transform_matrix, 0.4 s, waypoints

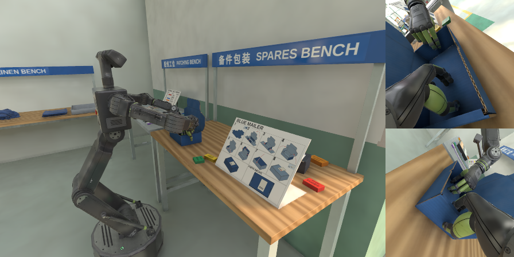R 503 -139 48, 32 11 -94, 4 99 13, 4, tips 16 34 124, 23 54 125, 6 54 125, -10 44 56, -22 42 51. L 512 45 19, 0 -3 -100, -4 100 -3, 44, tips 16 -17 124, 24 -76 125, 6 -76 125, -10 -40 66, -21 -39 60. Base. Camera -119 -1263 543, 47 83 -31, 86 -50 -3
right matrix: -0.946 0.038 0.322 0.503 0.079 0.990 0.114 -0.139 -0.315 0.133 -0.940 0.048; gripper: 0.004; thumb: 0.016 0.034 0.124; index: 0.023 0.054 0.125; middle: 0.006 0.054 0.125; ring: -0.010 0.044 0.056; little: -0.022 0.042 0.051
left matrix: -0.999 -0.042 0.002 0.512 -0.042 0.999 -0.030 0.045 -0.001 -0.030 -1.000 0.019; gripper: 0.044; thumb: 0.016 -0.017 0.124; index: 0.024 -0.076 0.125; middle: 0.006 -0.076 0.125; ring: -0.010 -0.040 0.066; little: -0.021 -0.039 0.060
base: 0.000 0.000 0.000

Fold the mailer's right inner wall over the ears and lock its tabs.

right matrix: -0.946 0.038 0.321 0.502 0.073 0.993 0.097 -0.138 -0.315 0.115 -0.942 0.054; gripper: 0.006; thumb: 0.016 0.032 0.124; index: 0.023 0.056 0.125; middle: 0.006 0.056 0.125; ring: -0.010 0.043 0.056
left matrix: -0.999 -0.041 0.003 0.513 -0.041 0.999 -0.033 0.045 -0.002 -0.033 -0.999 0.017; thumb: 0.013 -0.017 0.125
